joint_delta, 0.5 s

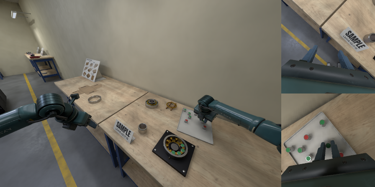R joints 67 50 -74 71 -129 79 81, 586 -445 35, 24 -37 -90, -84 -54 0, 19. L joints 64 67 -61 125 -113 81 44, 455 257 149, 43 -9 -90, -18 -98 1, 68. Torso joints 410. Base. Head -1 29. Camera 120 -2 514, 87 -2 -49, -2 -100 0

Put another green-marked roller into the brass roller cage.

R527523515657510630608496 B500500500
